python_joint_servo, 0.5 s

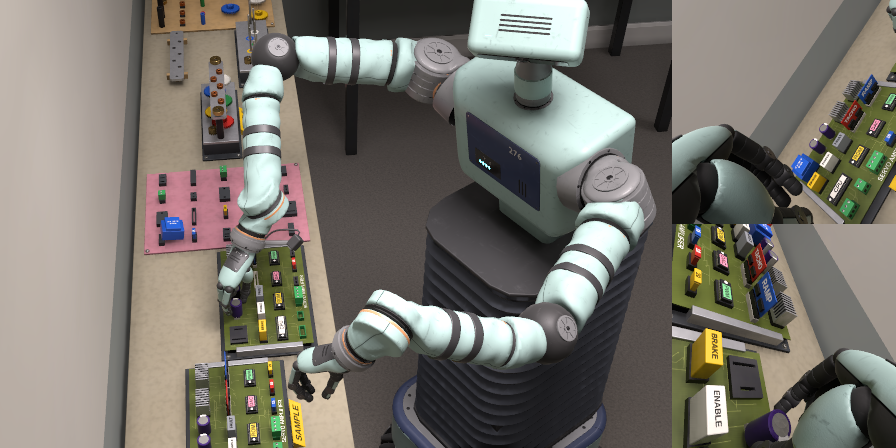R joints 102 58 -108 98 -136 43 -120, 604 -165 849, 2 -1 -100, 97 26 2, 15, tips 13 20 105, 13 59 106, 6 37 58. L joints 81 41 -23 60 101 -102 11, 681 201 1024, 0 0 -100, -71 70 0, 10, tips 13 -28 105, 18 -51 105, 4 -51 106. Torso joints 194. Base. Camera 1195 930 2160, -44 -59 -67, -80 60 0
right.servo_j([1.789, 1.017, -1.889, 1.711, -2.368, 0.743, -2.089])
right.gripper.move(0.015)
right.move_thumb(0.013, 0.020, 0.105)
right.move_index(0.013, 0.059, 0.106)
right.move_middle(0.006, 0.037, 0.058)
left.servo_j([1.413, 0.719, -0.409, 1.054, 1.770, -1.776, 0.190])
left.gripper.move(0.010)
left.move_thumb(0.013, -0.028, 0.105)
left.move_index(0.018, -0.051, 0.105)
left.move_middle(0.004, -0.051, 0.106)
torso.move(0.194)
base.move(0.000, 0.000, 0.000)

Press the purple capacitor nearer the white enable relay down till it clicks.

right.servo_j([1.839, 1.035, -1.894, 1.711, -2.255, 0.748, -2.172])
right.move_thumb(0.013, 0.021, 0.105)
right.move_index(0.013, 0.058, 0.106)
right.move_middle(0.005, 0.037, 0.063)
left.servo_j([1.413, 0.719, -0.410, 1.052, 1.769, -1.776, 0.189])
left.move_index(0.018, -0.051, 0.106)
